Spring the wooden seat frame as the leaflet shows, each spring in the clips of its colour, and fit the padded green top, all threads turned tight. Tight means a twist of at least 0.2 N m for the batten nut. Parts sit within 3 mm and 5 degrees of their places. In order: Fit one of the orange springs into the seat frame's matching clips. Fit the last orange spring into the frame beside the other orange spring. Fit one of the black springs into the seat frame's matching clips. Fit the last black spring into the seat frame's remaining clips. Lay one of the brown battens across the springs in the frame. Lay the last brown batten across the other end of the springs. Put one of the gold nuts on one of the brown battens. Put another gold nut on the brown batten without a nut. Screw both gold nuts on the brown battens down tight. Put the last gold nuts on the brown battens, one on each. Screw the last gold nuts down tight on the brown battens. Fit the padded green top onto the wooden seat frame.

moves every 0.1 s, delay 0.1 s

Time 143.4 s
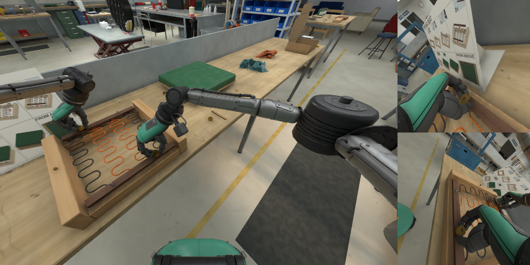C546 R463597317497600500402497480016t514531624i524564625m506561625r490540562l479540555e565545296 L378596348496600499598504518017t516469624i524438625m506436625r490459561l479460555e389530270 E500538

R501500499500540500500t504518494i498488496m500492497l500500498e510489499 L500499500500538499500t500482494i498510497m500509497l500500498
R501500498500541500500r500501497l500501498e503506499 L500499500500539499500t501479493i498511496m500510496r500499497l500499498
R501500499500544500500t504519494i498487496m500492497l500501498 L501499499501541500500
R500500499500548500500 L501499499501544499500r500499498l500499499
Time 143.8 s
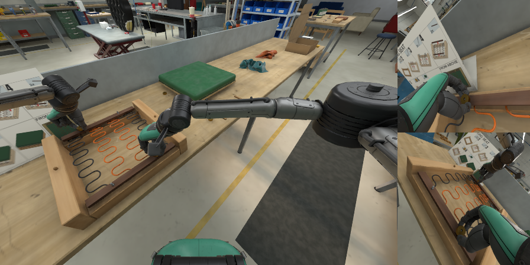C546 R463597316497600501408497539016t514532623i524564626m506561625r490540559l479540553e571540296 L378596348497600500592503461016t516469624i524439625m506436625r490458558l479460552e380531256 E500538

R500500499501552500500r499501498l500501499 L500499499500548499500i498509497m499510496l500499499
R500500499501552499500e462505504 L500499499500548499500
R499499500501548499500 L500499499501545499500
R499499500500545499500t505520493r500502499 L500500500500542499500
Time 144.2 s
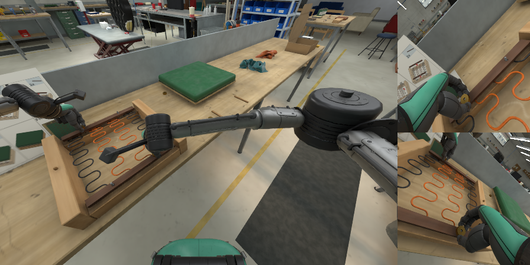C546 R463597316498600503456496590015t514531624i525563625m506560625r490542556l478542551e561543297 L378596348498600502547503412016t516469624i523439625m506436625r490458556l478458551e374534242 E500538

R500499500500542499500e459507496 L500500500500539499500
R500499500500537499500 L500499500501534499500
R500499500500523499500 L500499501501521500500
R500499500500510499500 L500499501500509500500
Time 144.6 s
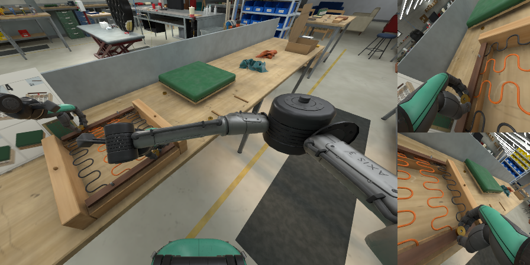C546 R463597316500600504514496599016t513531624i525562625m506560625r490543556l478542551e545546296 L378596347500600503493503400016t516469624i523439625m506437625r490458556l478458551e374535239 E500538

L501499501500502500500
hold
hold
R500499501500499500500t505516495i498491497m500495497 L500499501500499500500t500484495i499507498m500506498r500499500
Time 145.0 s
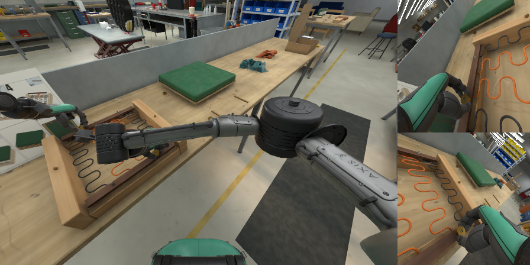C546 R463597316501600504523496597015t513531624i525562625m506560625r490543556l478542551e542547296 L378596348500600503486503401016t517469624i523439625m506437625r490458556l478458551e374535239 E500538

R500499501500496500500t502505499i499497499m500498499 L501499501500496500500t500494498i500502499m500502499r500499500
R500499501500487499500t500499500i500501500m500501500 L501499501500488501500t500501500i500499500m500499500r500501500
R500499501499477499500t500499500i500501500m500501500e520492504 L501499501499479501500t500501500m500499500r500501500
R500500500499468500500t500499500i500502500m500502500 L501500500499470500500t501501500i500498500m500498500
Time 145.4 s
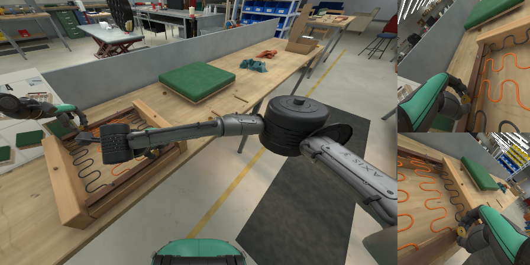C546 R463597316500600504505496600020t514528624i525564626m506561625r490543556l478542551e547545296 L378596348500600503502503400020t516472625i523438625m506436625r490458556l478458551e374535238 E500538

R501500500499461500500t500499500i500503500m500503500 L501500500500464501500t501501500i500497500m500498500
R502500500499456500500t499497499i500504500m500505500e541493501 L501500500500459501500t501503500i500496500m500496500e503494513
R501500500499451500500 L500499501500453501500
R501500500500449500500t500499500i500502500m500504500r500499502l500499501 L500498501500451501500i500498500
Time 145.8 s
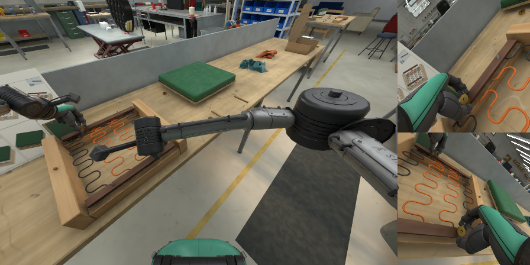C546 R463597316499600503454497589025t513526624i525567625m506565625r490543556l478542551e558543297 L378596348499600502549503413025t517474625i523435625m506433625r490458556l478458551e374534241 E500538

R501500501499451501500t501500500r500498504l501498503e527490497 L500500501500454502500t499501500i500498500m500501500r500500503l500502504e513491536
R501500501499454501500t501501501r500497505l501497504 L500500501499458502500m500501500r500501504l500501503
R500499502499457501500i499500500r500499506l501499505 L499499500499460501500r500501507l501502506
R499499501499459501500 L500501499499461501500t499500500i500499500m500499500
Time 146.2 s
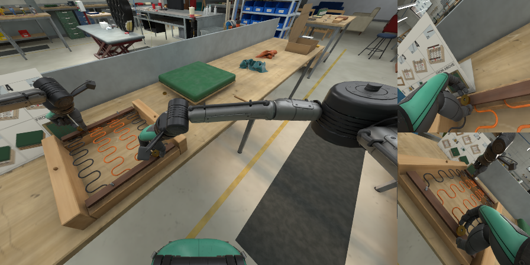C546 R463597316498600502405498531028t514525624i524568626m506568625r490540561l479539555e570540296 L378596348497600501595503468028t516475625i523432625m506432625r490459560l478460554e380530258 E500538

R499499501499459501500t501500500r500500504l500500503 L500500500499461501500r500501504l500500503e522498535
R499500501499457501500 L500500500499459501500r500500502l500500502
R499500501500455501500r500500502l500500502 L500500500499458501500r500500502l500500502
R499499500500456500500 L500500500500460500500e528505532
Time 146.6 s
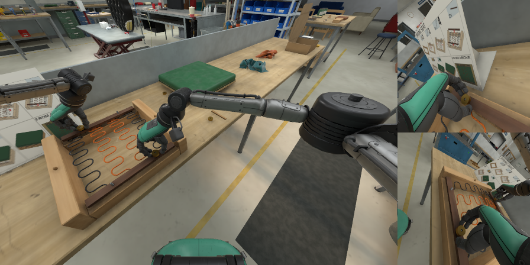C546 R463597317497600499402497478028t515525624i524568625m506568625r490540565l479539558e567545296 L378596348496600499598504519029t515475625i523432625m506431625r490460564l478461558e387530269 E500538

R499499499500460500500r500500501 L500500500500464500500
R499499499500473500500 L499499499499476500500
L500500499499490500500
hold
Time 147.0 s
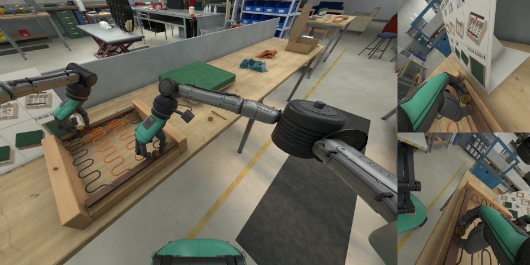C546 R463597316498600498424497436028t515525624i524568625m506568625r490541566l478539559e553549296 L378596348497600497581504559028t515475625i523432625m506431625r490459566l478461559e399533280 E500538

hold
R500500500500500500500
hold
hold
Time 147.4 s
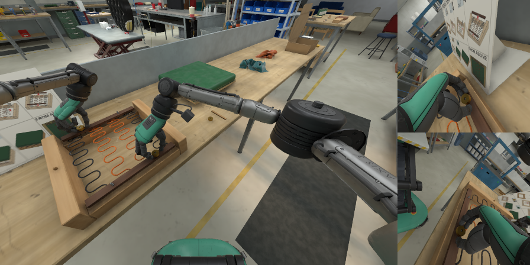C546 R463597316498600498424497436028t515525624i524568625m506568625r490541566l478539559e553549296 L378596348497600497581504558028t515475625i523432625m506431625r490459566l478461559e398533280 E500538

hold
L499500500
hold
L500500500
hold
Rt500505500i500495500m500497501 Lt500495500i500504500m500504500
Rm500491501 L501500500t500494500i500509500m500510500
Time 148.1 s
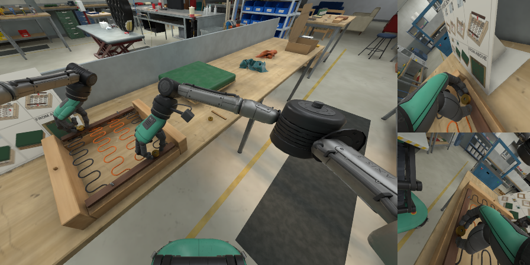C546 R463597316498600498423497436026t515526624i524567626m506568625r490541566l478539559e553549296 L378596348497600497581504558027t515474625i523432625m506432625r490459566l478461559e398533280 E500538

R500499500t500505500i500494500m500496500 Li500504500m500505500
R500499500500501500500t500504500i500500499m500494500 L501500500500501500500t500495500i500505500m501500500
R500499500500502500500t500503499i500497499m500498499 L501500500500502500500t500493498i500502499m500503498
R501500500500504500500t501511497i499493498m500494498r500500498l501500499e506497501 L500501500500503500500t501486496i499507498m500508497r500500498l501500498
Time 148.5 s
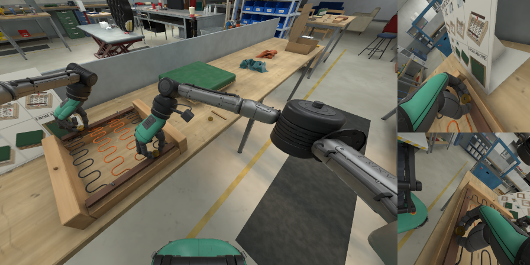C546 R462597316498600498423497437019t515530625i524566625m506562626r490541566l478539559e553549296 L378596348497600497582504557019t515470625i524437626m506435626r490459566l478461559e398533280 E500538

R501500499500508500500t502518494i498489497m500491496r500500497l501500497e510496501 L500501499500507500500t501482494i498509497m499511496r500500497
R501500499500516500500t502519494i498489497m500491496 L500500499500516500500t501485495i499508498m500509497l501500497
R501500500500527500500t503520493i498489497m500490495r500500497 L500500499500525500500t500484494i499509497m500510496r500500497
R501500500501537500500r500500497l500500498 L501500499500534500500t500487496i499507498m500508497r500500497l500500498e476492474
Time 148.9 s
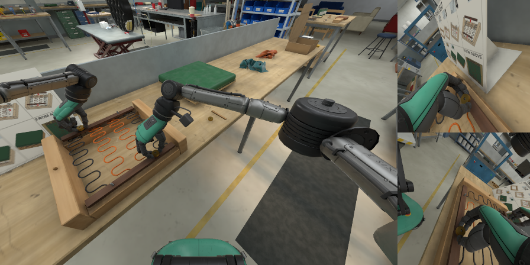C546 R463597316497600498410497457016t514531624i524564625m506561625r490540563l479539557e560547296 L378596348497600498592504538017t516469624i524438625m506437625r490459562l479461556e393531275 E500538

R501500499501543500500l500500498 L501500499500540499500t500484495i498507498l500500498
R501500499500544500500r500500497l500500498e525475499 L501500499500541499500t500486496i499506498r500500497l500499498
R501500499500542500500l500501498e514477500 L501500499501538499500t500484495i499508498l500499498
R501500498500541500500t504519493r500501497l500501498e507496499 L500500499501538499500t500481494i499509497m500510496r500499497l500499498
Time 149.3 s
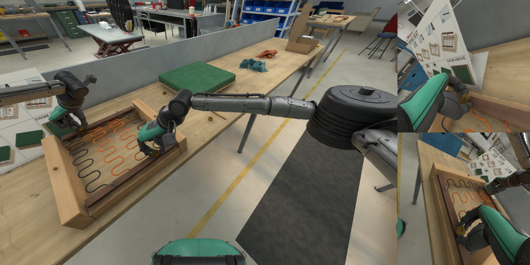C546 R463597316497600500400497509016t514532624i524564626m507561625r490540560l479540554e569541296 L378596348496600500599504489017t516469624i524437625m506437625r490460560l479460554e385529265 E500538

R500500499500542500500 L500500499500539499500i498510497l500499498
R500500499500545500500r500501498l500501498 L500500499500541500500t500480493l500499498
R500500499501549500500 L500500499500544499500r499499498
R499500499501552500500 L500500499500547499500
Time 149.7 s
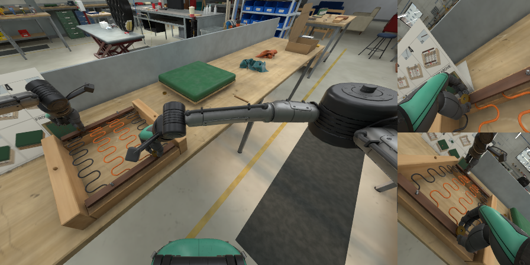C546 R463597316497600502425497566016t515531624i524564626m507561625r490541557l478541552e569540296 L378596348496600501576504436017t515469624i523438625m507436625r491459557l478459552e377531251 E500538

R499499500501551499500r499501499l500501499 L499500499500546499500
R499499500500548499500 L499500499501544499500
R499499501500544499500e457506498 L499500499500541498500
R499499501501541499500 L499500500500537498500
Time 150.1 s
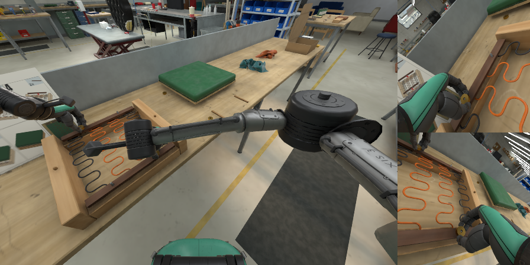C546 R463597316499600503493497600016t514530624i523563625m507560625r490542556l478542551e551545297 L378596347499600503514503401017t515469624i523438625m507436625r490458556l478459551e373534238 E500538

R500499500501531499500 L499500500500528499500
R500499500500516499500 L499500501501514500500
Rt506522493m499492497r500501500 Lt502484495i499507497m499510496r500499500
Lt501485496i499506498m499508497
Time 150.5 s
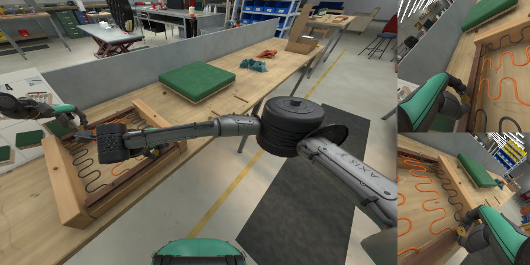C546 R463597316500600504521496598016t514530624i523562625m506560625r490542556l478542551e542547296 L378596347500600504488504401017t515470624i523439625m506437625r490458556l478459551e373534238 E500538

Lt501486496i499505498m499507497
Rt502511497i500495499m500496498 Lt500493498i500503499m500504499
R500499501500499500500t499500500i500499500m501500500r500499500 L500499500500498500500t500499500i500500501m501500500r500501500
R500499501500492500500t499499500i500501500m501501500 L500499500499493500500t500501500i500499500m501499500
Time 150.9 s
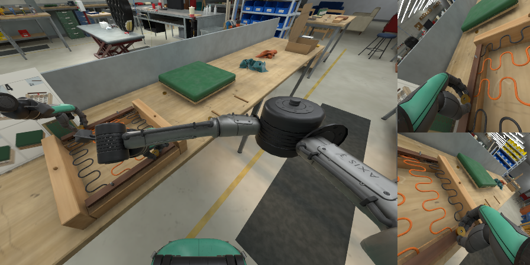C546 R463597316500600504521496598017t514530624i524563626m506560625r490543556l478542551e542547296 L378596347500600504489504401018t515471624i524438625m506437625r490457556l478459551e373534239 E500538

R500499501499482499500t500499500i499502500m500502500 L500500500499484500500t500501500i500498500m500498500
R500500500499472499500t500499500i500503500m500503500e525492504 L501500500500474500500t500501500i500498500m500498500
R501500500499463500500t500499500i500503500m500503500 L501500500500465501500t500502500i500497500m500497500
R501500500499456500500t500497499i500503499m500504499 L501499500500460501500t500503500m500497500e501494511
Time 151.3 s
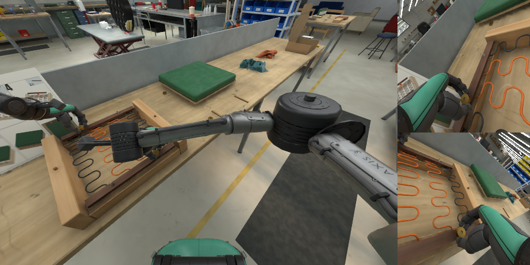C546 R463597316500600504491496599023t514526625i523565626m506563625r490542556l478542551e549545297 L378597347499600503517503401022t515472625i524436625m506434625r490458556l478459551e374535238 E500538

R502501500499450500500i500502500m500502500e543493500 L501499501500455501500i499498500
R501500500499448500500t500499499m500502500r500500501l500500501 L500499501501453501500m500499500
R501499500499450500500t501501500m500502500r500500503l500498503e530492497 L501500501500455501500i500499500r500501502l500501501
R500500500499454501500m500502500r500499504l501497504e519488497 L501500501500458501500r500501504l500501503
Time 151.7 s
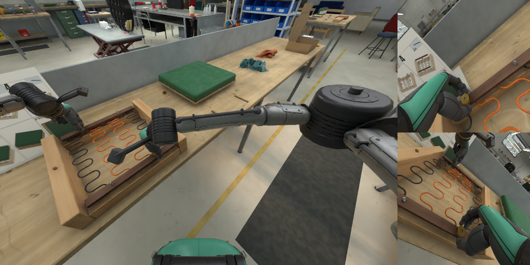C547 R463596316499600502422498563028t514524624i523568626m506566625r490542557l478542552e568541296 L378596347497600502578504437027t515475624i523433625m507431625r490459557l478459551e376531248 E500538

R500499501500457501500t501501501r500498507l501499503 L500500500499461501500i501499500l501503504
R500499502500458501500r500499505l501498503 L500500500499462500500r500501506l501501505
R500499501499459501500r500500504l501498503 L501501500499463500500i500499500
R499499501499458501500r500500502l501499503 L501501501500462500500r500500504l500500503e523498536
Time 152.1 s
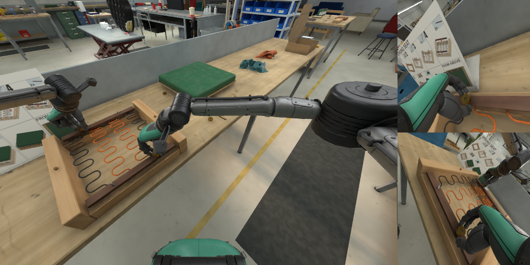C546 R463597317498600501401497513027t515525624i523568626m506568625r490540563l479539556e570540296 L378596348496600501598504482028t515475624i524432625m507431625r490460562l479461556e381530260 E500538

R499499501499456501500r500500502 L500500501500460501500r500500502
R499500500499456501500 L500499501499461501500r500500502l500500502
R499499500500458500500l500500501 L500500500499463500500
R499499499500468500500l500500501 L500500500500473500500
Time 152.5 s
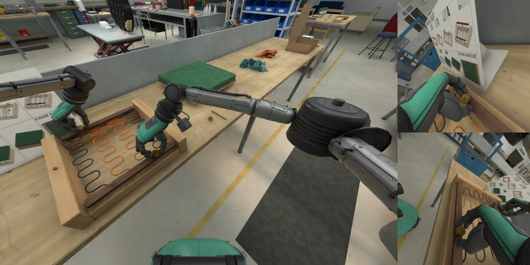C546 R463597316497600498412496453027t515525624i523568626m506568625r490540566l479539558e561547296 L378596348496600498593504537028t515475624i524432625m507431625r490460565l478461559e391530273 E500538

R499499499500484500500 L500500500500487500500
hold
hold
hold
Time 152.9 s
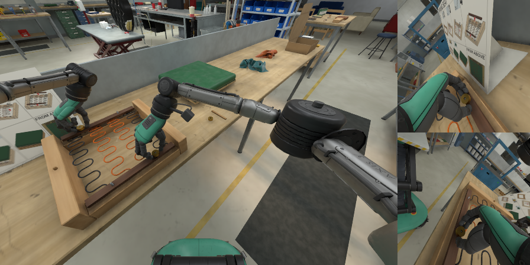C546 R462596316497600497424496435027t515525624i523568626m506568625r490540566l479539559e553549296 L378596348497600498584504554028t515475624i524432625m507431625r490460566l478461559e397532279 E500538

Rt500505500i500494500m500496500 Lt500494500i500505500m500505500
R501500500
R501500500500501500500t500505500i500494500m500496500 Li500505500m500505500
R501500500500502500500t500505500i500499499m500496500 L500500499500501500500t500495500i500501500m500501500
R501500501500503500500t501500500m500495500 L500500500500503500500t501492498i500503499m500504498
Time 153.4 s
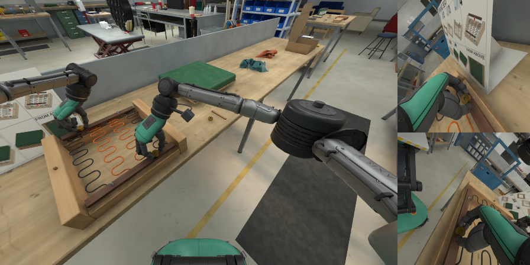C546 R463596316498600498423497436020t515529625i524565626m506564625r490540566l479539559e553549296 L378596348497600498585504553021t515471625i524436626m507435626r490460566l478461559e397532279 E500538

R500500501500506500500t501505499i500494499m500499500e507496501 L500500500500506500500t501485495i499507498m499507497r500500497l501500498
R500500500500514500500t501512497i499489498m500495498r500500498l500501499 L500500499500512500500t502478492i498511496m499511495e491494491
R501500500501523500500t502519494i498487497m499493496r500500497l501500497 L500500499500521500500t502480493r500500497l501499497
R501500499501534500500t503522492i497486495m499491495 L500500499500531500500t501479493i498511497r500500497
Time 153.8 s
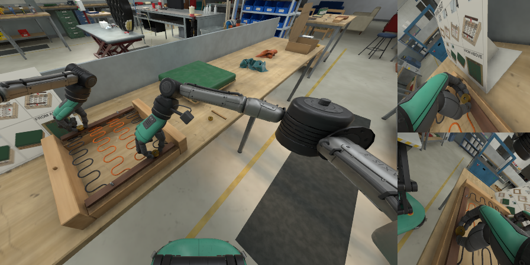C546 R463597316497600498414497449017t514531625i525564626m507563625r490540565l479539558e559547296 L378596348497600498591504541018t515469624i523436625m506437625r490460563l479461557e393530275 E500538

R501501499500542500500t504522492i497485495m499490496r500500497l501501497 L500500499500538500500i499511497r500500497l501500498
R501500499500544500500r500500497l501500497 L500500499500540499500t501481494i499510497m500509497r500500497l500500498
R501500499500542500500l500500498 L500500500500538499500t501480493i499511497r500500497l500500498e478497467
R501501499500541500500r500500497l500500498e510493499 L500500500500537499500t501479493l500500498
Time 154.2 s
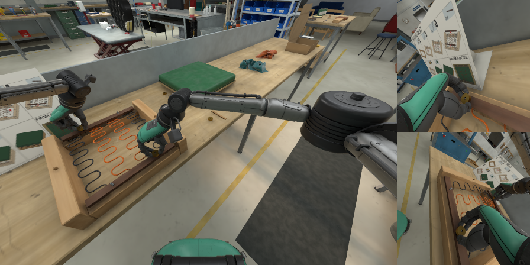C546 R463597316497600500400497505015t513532624i524564626m506562625r490540561l479539555e570540296 L378596348496600500599504489017t516469624i524436625m506437625r490460560l479460555e383529262 E500538

R500501499500543500500e502506499 L500500500500538499500r500499497l500499498
R500500499500546500500 L500500500501540499500t500481494i498510497m500508497l500499498
R500500499501548500500t506521493i497485495r500501498l500501498 L500500500501543499500t501479492i498511496m500509496
R499501500501551499500 L500500499500546499500t500485495i499508498m500506498r499499499l500499498
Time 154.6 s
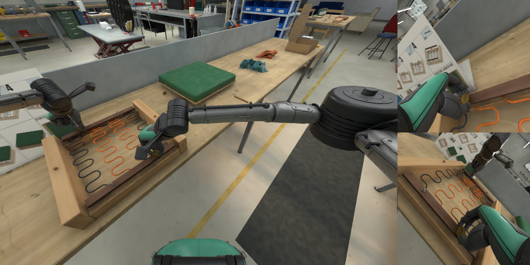C546 R463597316497600501417497556015t513532624i524563626m506562625r490540559l479540553e569542296 L378596348497600501582503443017t515469624i524437625m506437625r490460557l479459552e377530251 E500538

R499500500501551499500e461505504 L500500499500546499500
R499500500501550499500m500492496r499501499l500501499 L500500500500544499500t501484495r500498499
R499500500500545499500 L500500500500540499500t501482494i498510497m500509497
R500500501500540499500e460506496 L500500500501536499500t502479493i498511496m500510496r500498499
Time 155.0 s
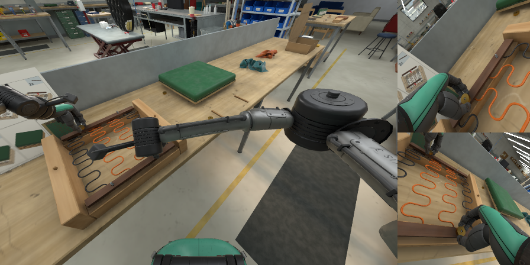C546 R463596316499600504483496598016t514531624i524563626m506561625r490541557l478541551e551545297 L378596347499600502523502403018t514469624i524437626m506436625r490458556l478458551e373534238 E500538

R500500501500528499500t506521493i498486496m500493497r500501499l500501500 L500500501501525500500
hold
R500500500500503499500 Lt501483494i499508497m500507497
Rt506521493i497488496m500494498r500501499 Lt501483495i499508498m500506498
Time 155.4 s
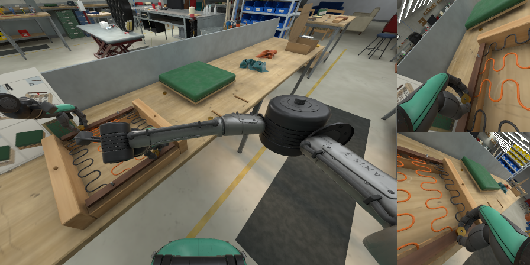C546 R463597316500600504514496599016t513531625i525562626m506561624r490542556l478542551e545546296 L378596347500600503495503400017t514470624i524437625m506437625r490457556l478458550e374534238 E500538

Rt506519494i497489496m500495498
Rt503508498i499495499m500497499 L501499500t501492498i499503499m500503499
R499500501t500499500i501500500m500500499r500499500 Lt500499500i499500500m499500500
R499499501500499500500t500499500i501501500m500501500 L501500500500499500500t500501500i500499500m500499500
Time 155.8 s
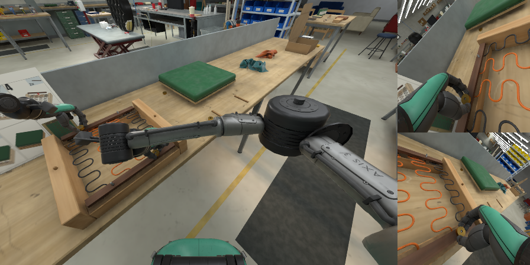C546 R463597316500600504514496599016t513530625i524563626m506561625r490543556l478542551e544546296 L378596347500600503495503400018t514470624i524437625m506437625r490457556l478458550e374534238 E500538

R499500500500498500500t500499500i500502500m500502500 Lt500501500i500498500m500498500
R500500500499498500500t501499500i500503500m500503500 L500500500500498500500t500501500i500497500m501498500
R500500500499498499500t501497500i500504500m500504500 L500500500500497500500t500502500i500496500m500497500
R501500500500491499500t502496499i500505499m500506500r500498503l501498502 L501500500500492500500t500503500i500498500
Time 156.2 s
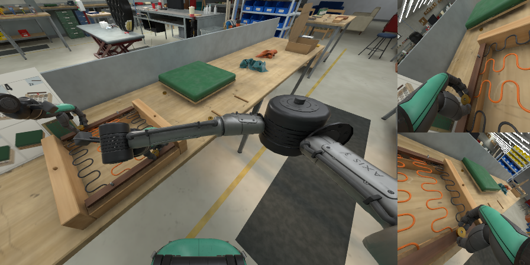C546 R462596316500600504512496599022t513527625i525565626m506564625r490542556l478542551e545546296 L378596347500600503497503400024t514473625i523434625m506435625r490457556l478458550e373534238 E500538

R501500499500481500500t502498499i499504499m500504500r500499506l500499503 L501500500500483500500
R501500499499469500500t501500500i499502500r500499505l501498506e530493503 L501499500499473500500t501501500m500499500r500502502l500501502
R501500500499459500500i499500500l500499503 L501499500499464501500i500499500r500501504l501502505
R501500500500453500500r500500502 L501499500500457501500m500499500r500502507l500501504
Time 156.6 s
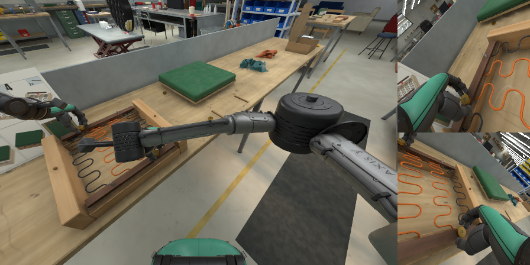C546 R463597316500600503486497599029t515524624i524569625m506568625r490541561l478540554e552545297 L378596347500600503520503402028t514476625i523433625m506433626r490457556l478458551e374534238 E500538

R502501500499449501500r500500502l500500502e541494498 L500500501500454501500l501502504
R501500500499450501500r500500502 L500499502500455501500t500499500r500500504l500501505
R501499501499453501500m501500501r500500502e523489498 L500499501500457501500r500500502
R500499501500455501500r500500502l500500502 L500500500500460501500r500500502e515493536
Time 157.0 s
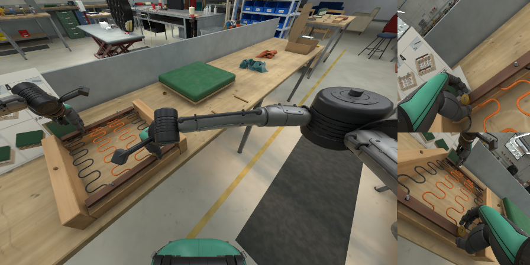C546 R463597316498600502420497560028t515525625i524569625m506568625r490540564l478540558e569541296 L378596348498600502579503439028t515475625i523432625m506432626r490459563l478461558e377532251 E500538

R500498501500457501500r500500502 L500501500499462501500
R500499501499459501500 L500499501499463501500r500500502
R500499501499458501500l501499501 L500500501499462501500r500501501
R500499501499455501500 L500500501499460500500r500501501e526498536
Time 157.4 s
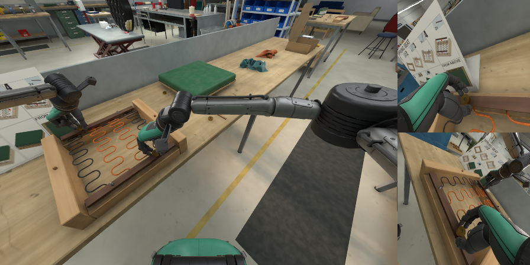C546 R463596316498600501400497510028t515525625i524569625m507568626r490540566l478540559e570541296 L378596348496600501598504483028t515475625i523432625m506432626r490459565l478461559e382530261 E500538

R499499500500454500500 L500500500500460500500
R499499500500458501500 L500499500500463501500
R499500500500467501500 L500501500499471501500
R499500500500482500500 L500500500499484500500
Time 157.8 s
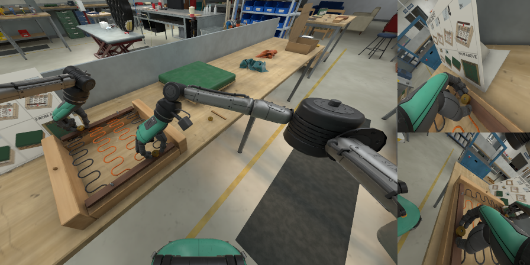C546 R463597316497600498417496444028t515525625i524569625m507568626r490540566l479539560e555549296 L378596348496600498590504544028t514474625i523432625m506432626r490460566l478461559e395532277 E500538

Lt501500500
hold
Lt502501500
hold
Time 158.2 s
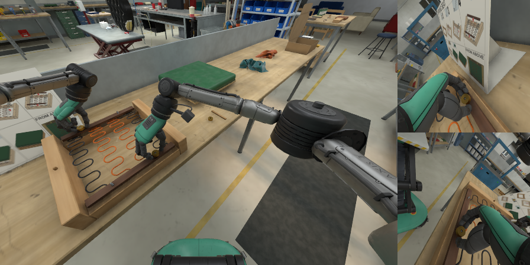C546 R463597316497600498423497436028t515525625i524569625m507568626r490540566l479539560e553549296 L378596348497600498586504551028t515475625i523432625m506432626r490460566l478461559e396533279 E500538

Rt500503500i500498500m500497500 Lt501498500i500502500m500502500
R501500500t500506500i500495500m500494500 L500501500t500494500i500505500m500506500
R501501500i500495500 L499502500i500505500
R500502500t500506500i500495500m500494500 L499503500t500494500i500505500m500501500
R500502500500501500500t501503499i500498499m499497499 L500503500500501500500t500494500i500500499
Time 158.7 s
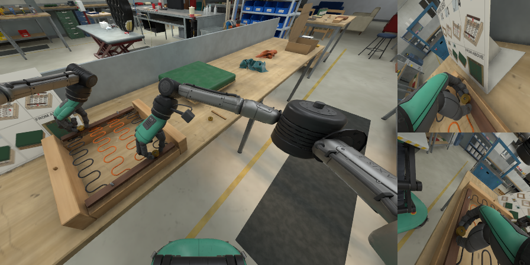C546 R463597316497600498423497436021t515529625i524565626m507564626r490540566l479539560e553549296 L378596348497600498586504551022t515472625i524435626m506435626r490460566l478461559e396533279 E500538

R500501501500503500500t502516495i499492498m499492497r500500498l500501498 L500503500500503500500t501490497i499505498m500506497
R500501501500505500500t503528489i498487495m499487493r500500497l501500497 L500503500500504500500t502479492i498511496m500514494r500500497l501499498
R500501500500512500500t504530487i498485495m499485493l501500497e514496501 L500503500500510500500t503469486i498517494m499519492e493495494
R500500500500521500500t504530487i498484494r500500497l501500497 L500502500500518500500t503469486i498517494r500500497l501499497
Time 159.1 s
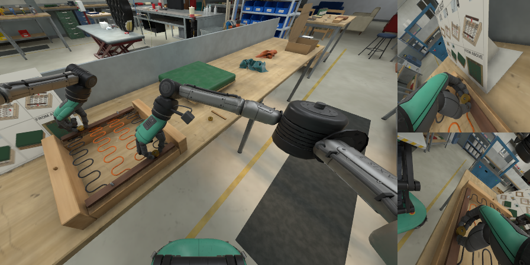C546 R463597316497600498421497439017t514531624i524564625m506562625r490540564l479539558e554549296 L378596348497600498587503549018t515469624i523437625m506435625r490460565l478461559e395532278 E500538

R500500500500532500500m499485493r500500497 L500502500499528500500i498515495m499518492r500500497
R500501499500541500500l500500498 L500502500499535500500r500500497l500500498
R500501499500544500500t505528488m500486494r500500497l500500498 L500501499500537500500r500500497l500500498
R500501499500542500500e518474500 L500501499500536499500
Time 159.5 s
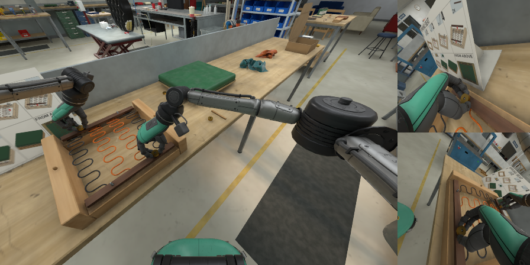C546 R463597316497600500402497478015t513533624i525563625m505562625r490540561l479539555e565546296 L378596348496600499599504514015t516467624i525439625m505436625r490460561l479460556e388530270 E500538

R500501499500540500500t506526490i496486496m501487495r500501497l500501498e510484500 L500502500500534499500t501472488i497514495m501516493r500499497l500499498e482498470
R500501499500539500500l500501498e503498499 L500501500500533499500t501473488i497513495l500499498
R500501500500538500500t506525490m500487494 L500501500500532499500t501474489m501515494r500499498l500499498
R499501500500528500500t506523491i498486495m500487494r499501499l500501499 L500501500501523500500i497512496r500499498l500499498
